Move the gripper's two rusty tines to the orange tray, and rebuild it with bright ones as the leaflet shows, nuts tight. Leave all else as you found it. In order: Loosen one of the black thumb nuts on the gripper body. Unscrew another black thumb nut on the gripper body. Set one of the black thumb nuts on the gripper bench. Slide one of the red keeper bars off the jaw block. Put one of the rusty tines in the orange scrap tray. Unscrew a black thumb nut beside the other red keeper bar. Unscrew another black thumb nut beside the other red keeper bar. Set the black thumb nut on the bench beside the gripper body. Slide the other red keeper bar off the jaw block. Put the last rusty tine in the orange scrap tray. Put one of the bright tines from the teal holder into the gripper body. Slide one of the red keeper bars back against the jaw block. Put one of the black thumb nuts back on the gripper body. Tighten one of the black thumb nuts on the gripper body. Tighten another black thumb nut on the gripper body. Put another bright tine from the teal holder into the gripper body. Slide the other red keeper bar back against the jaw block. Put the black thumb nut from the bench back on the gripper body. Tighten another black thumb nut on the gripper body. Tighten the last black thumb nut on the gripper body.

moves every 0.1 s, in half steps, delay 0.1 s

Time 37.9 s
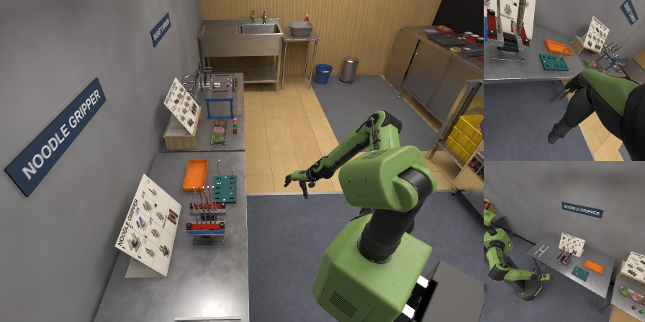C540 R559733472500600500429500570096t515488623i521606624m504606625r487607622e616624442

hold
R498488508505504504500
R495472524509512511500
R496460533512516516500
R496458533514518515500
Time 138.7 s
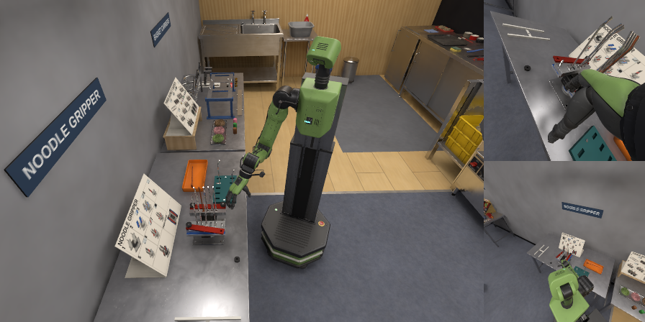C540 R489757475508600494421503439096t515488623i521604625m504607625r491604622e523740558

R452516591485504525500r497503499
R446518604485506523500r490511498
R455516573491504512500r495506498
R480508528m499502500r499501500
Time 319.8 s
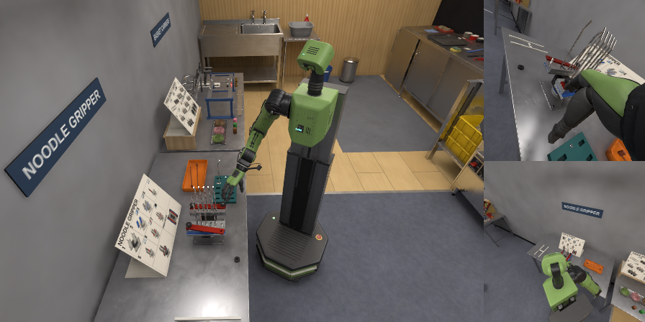C540 R479761492490597478433477429096t515488623i521604625m504606625r488607621e513723593

R523498449502500499500
R560492432508500493500
R573484427512496488500i503507498
R559490451508494490500i503508497m503505499
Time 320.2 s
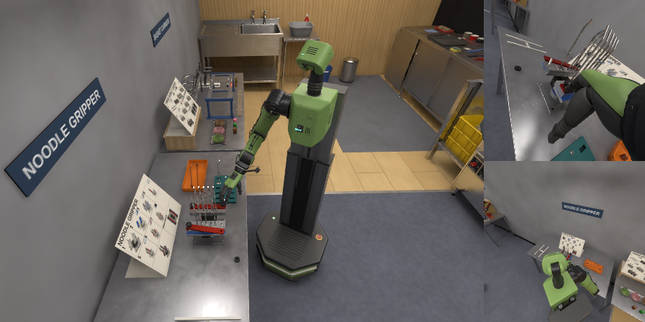C540 R486760483494598482431483430096t515488623i520603625m501599626r484604622e527735577

R539504491501492497500i501503499m503510499r503502500
R499512538496496505500i501501500m501502500r502507499
R458510574493500509500
R436504568493502509500r500501500
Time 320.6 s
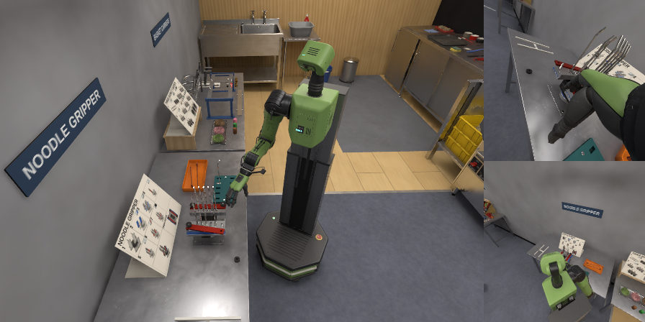C540 R486761487493598480433481429096t515488623i521606624m504607625r488608622e524730586

R435504532494500506500m500499500r500499500
R469504486498500504500
R520500451503500501500
R558494433508500493500
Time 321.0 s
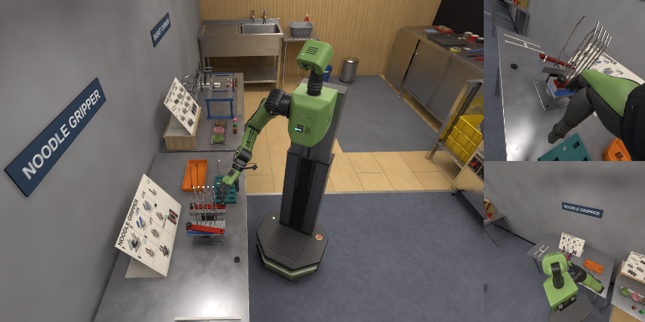C540 R479762488490597479433478429096t515488623i517601625m504606625r488607622e517727588

R572484425510498489500i503505499
R562488447508494490500i504508498m503504500
R541502487502492496500i501502500m503510499
R504510535496496505500i501500500m501502499r503507498
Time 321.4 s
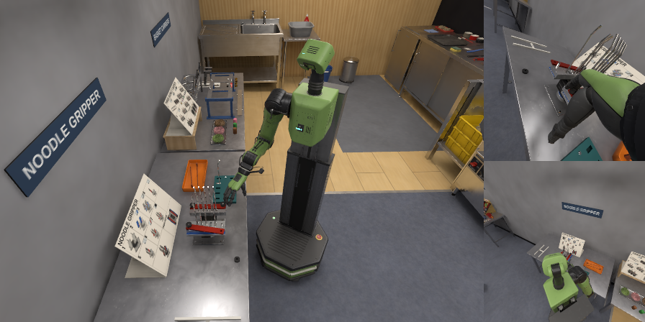C540 R490760480496598483432485428096t515488623i521607624m503606626r487605622e531736574

R461510572493500509500
R435506571493502509500r500501500
R434506534495500508500r499500500
R463504489496500505500r499499500
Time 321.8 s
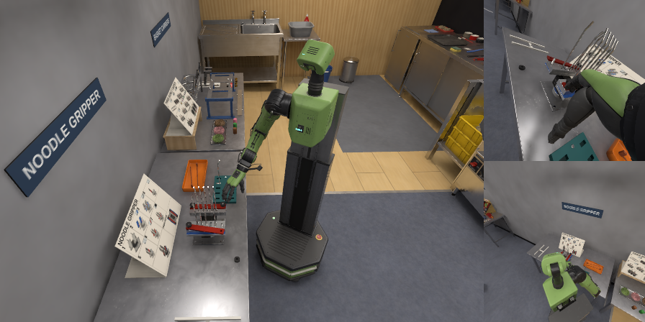C540 R481761492491597479433478429096t515488623i521604625m504606625r488608621e514723593

R514500452500500500500
R553494436506500494500
R571486428512498488500i503506498
R560488448510496489500i504509497m503504500
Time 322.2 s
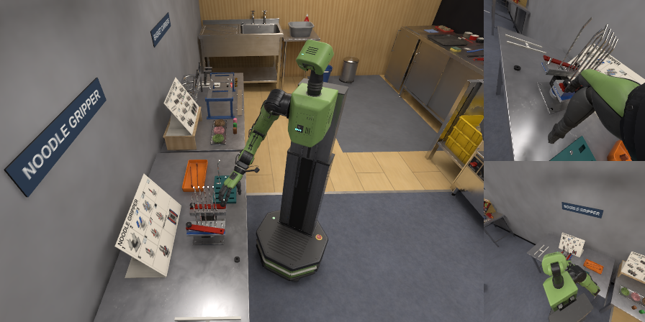C540 R484761485493598480431481430096t515488623i520601626m499599625r486606621e526734578

R532502495502494499500i501504499m503511500
R495510543497496507500i501503499m501503500r503507499
R459508576493498509500m501500500r502506499
R443504576494500506500r501501500
